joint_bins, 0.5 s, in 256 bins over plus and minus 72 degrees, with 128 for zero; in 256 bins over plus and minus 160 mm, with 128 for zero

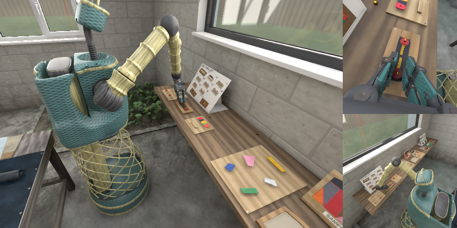R joints 132 -8 31 106 127 70 164, 633 -54 53, -5 -64 -77, -100 8 0, 22. Torso joints 598. Base. Camera 32 -1070 733, 36 74 -57, 90 -44 1

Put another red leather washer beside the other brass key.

128 128 128 128 128 128 128 73 128 128 128 128
